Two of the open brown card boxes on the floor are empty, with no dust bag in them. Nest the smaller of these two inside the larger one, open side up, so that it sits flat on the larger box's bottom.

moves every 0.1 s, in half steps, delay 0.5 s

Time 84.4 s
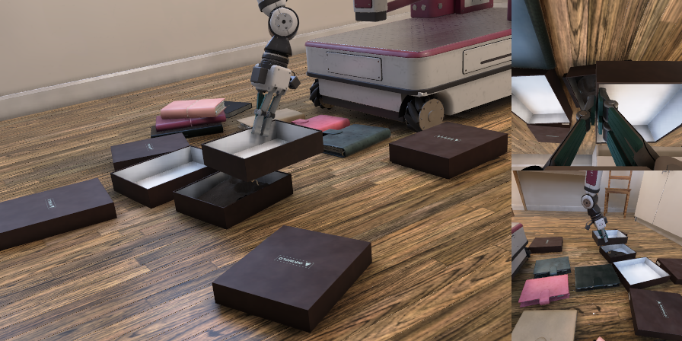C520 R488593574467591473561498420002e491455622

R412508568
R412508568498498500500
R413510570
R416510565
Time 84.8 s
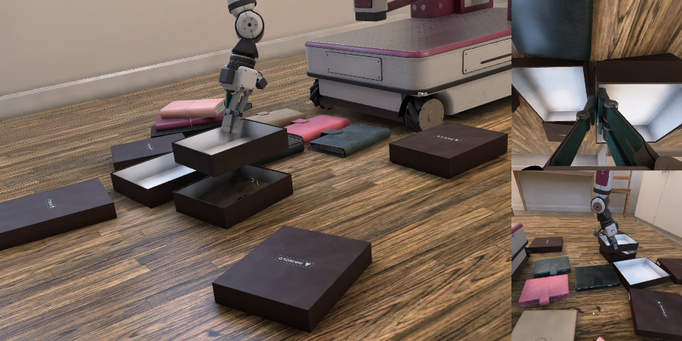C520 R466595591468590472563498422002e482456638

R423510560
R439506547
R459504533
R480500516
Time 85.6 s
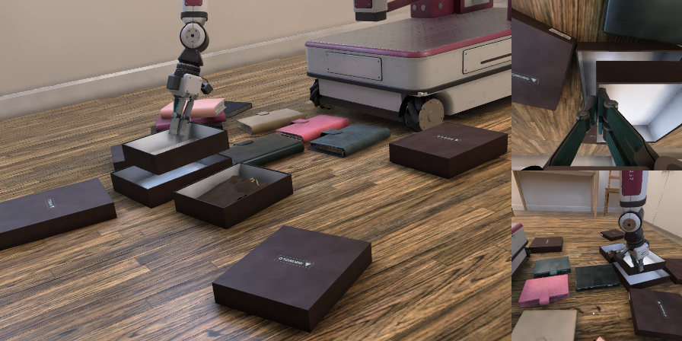C520 R434600615469590470564497424002e475464662

hold
R502494500
hold
R500500498
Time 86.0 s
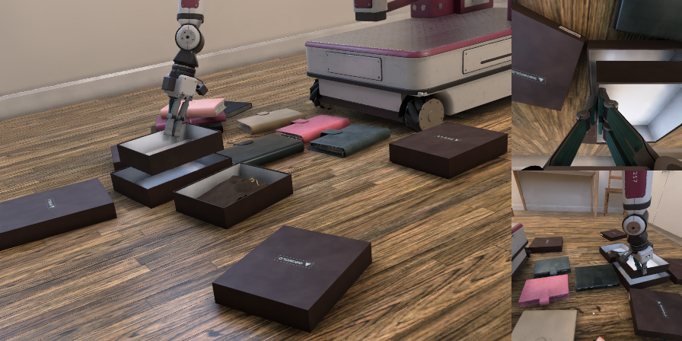C520 R433600616469590471564497424002e475464662

R499512494
R501522492498502500500
R501526492
R501530494498500502500
R503536495
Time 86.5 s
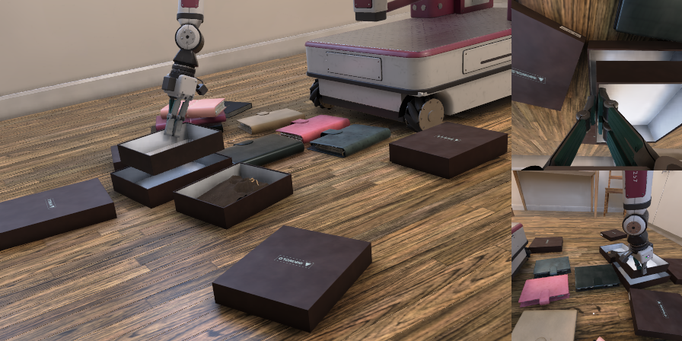C520 R433601616469590471565498424002e475464662

R504538497
R502534498
R500526500
R500520500
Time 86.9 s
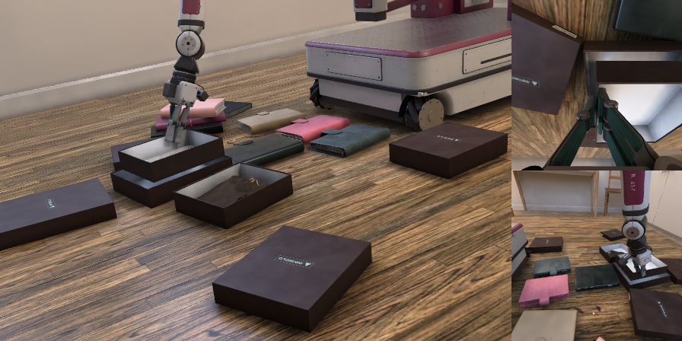C520 R433606614469590470564497424002e476471660

R500512500
hold
R500496500
hold
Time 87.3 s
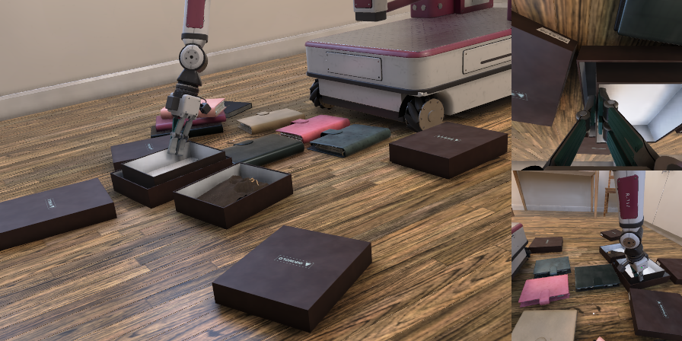C520 R433615614468590470565498424002e479480660

hold
R502496498500500500510
R503496495500500500506
hold
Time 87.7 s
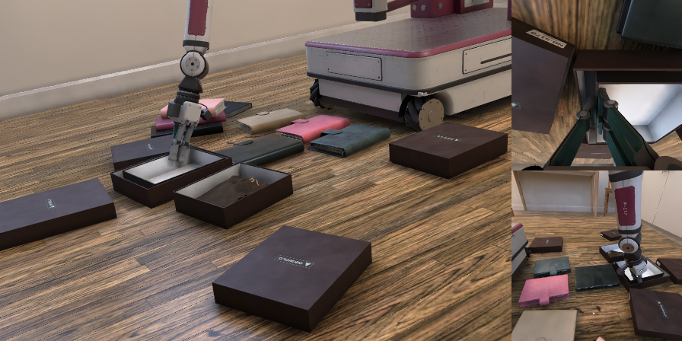C520 R433618614468590470565498424002e480483660

R502494500
R500478500
R500458500
R502434502
R509418505500500500540
R522412512500500500540e477410522
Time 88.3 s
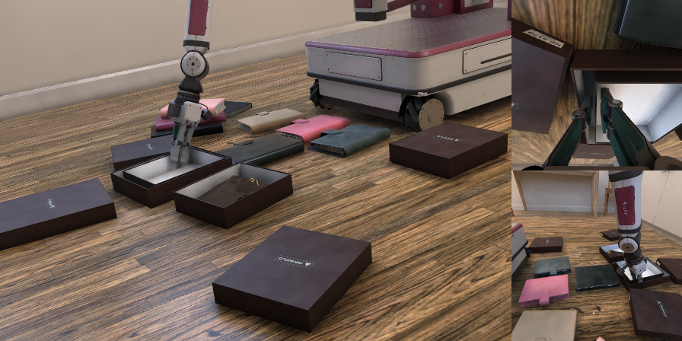C520 R434618613468590470565498424012e480482659

R538414520500500498540
R548426522500500498540
R548432522500500500540
R542450517500500500540
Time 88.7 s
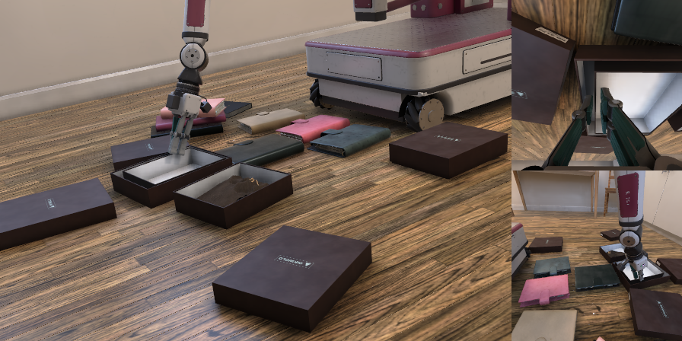C520 R434605614468590470565498424016e476469660

R526466512500500500529
R515484506
hold
hold
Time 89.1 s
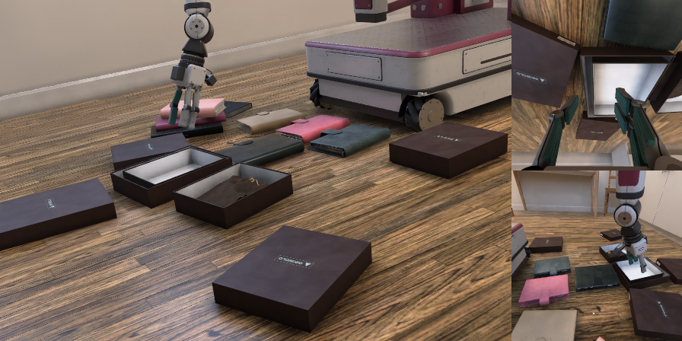C520 R442591617468590470564497424079e473451666

hold
R500496500
hold
hold
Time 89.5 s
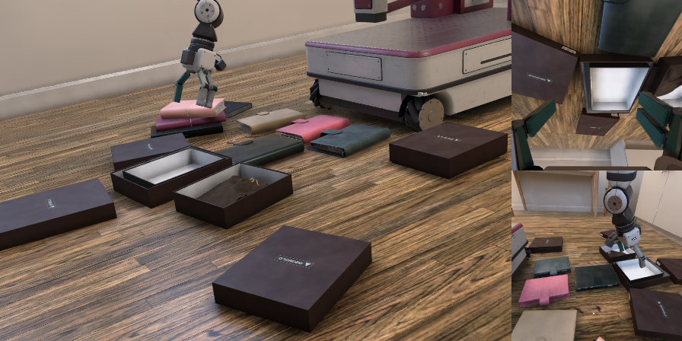C520 R447585620468590470564498424120e473447668

hold
hold
hold
hold
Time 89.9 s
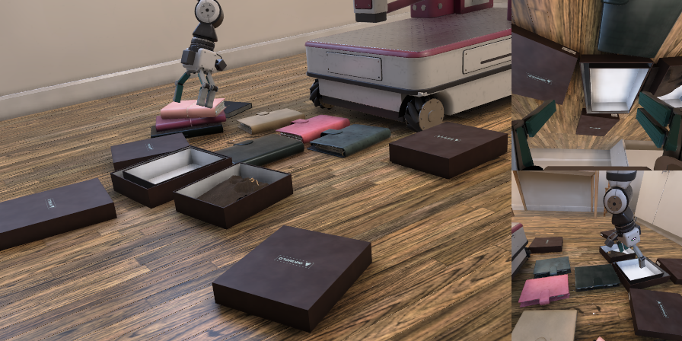C520 R447585620468590470564497424120e473447668

hold
hold
hold
hold
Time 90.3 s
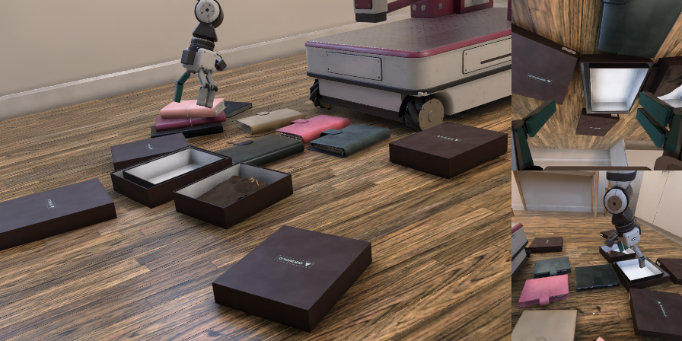C520 R447585620468590470564497424120e473447668

done
